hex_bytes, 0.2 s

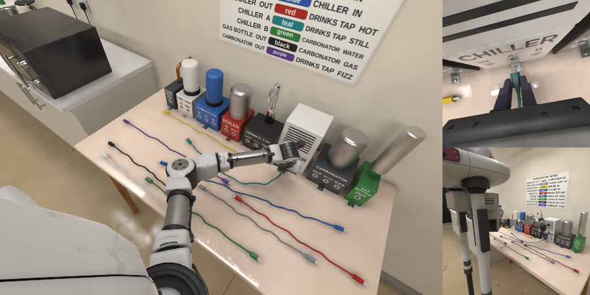R 304 766 541, 25 90 36, 83 -1 -56, 17. Base. Camera 829, 3 76 65, 100 -3 0

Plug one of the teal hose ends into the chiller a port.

8398088117FE8227E1FFE800800800
